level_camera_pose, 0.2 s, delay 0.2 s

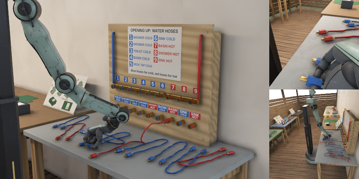R -251 680 1738, -38 85 -38, -70 0 71, 4, tips 21 38 129, 25 69 128, 8 54 76, -13 52 67. Base. Camera 683, 0 20 98, 100 1 0
R437670685462585462430500571004t500500500i500500500m500500500r500500500 B500500500

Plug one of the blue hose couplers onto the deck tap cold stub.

R440655686430563466458503591000t504518490i503484493
